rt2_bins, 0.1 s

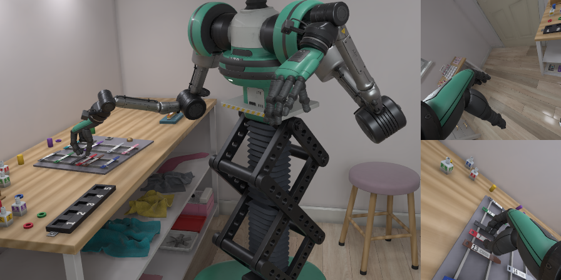R 456 -456 56, 2 -4 -100, 53 -85 4, 17, tips 15 31 124, 24 63 125, 6 63 126, -10 40 66, -21 39 60. L 322 404 333, 0 0 -100, -100 0 0, 96, tips 15 12 123, 21 -106 124, 4 -106 125, -13 -107 122, -28 -104 102. Base. Camera 1012 1027 576, -58 -75 -31, -79 62 -4

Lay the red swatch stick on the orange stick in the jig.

0 128 128 125 128 128 128 210 128 128 128 128 128 128 128 128 128 128 128 128 128 128 128 128 128 128 128 128 128 0 128 128 128 128 128 128 128 128 128 128 128 128 128 128 128 128 128 128
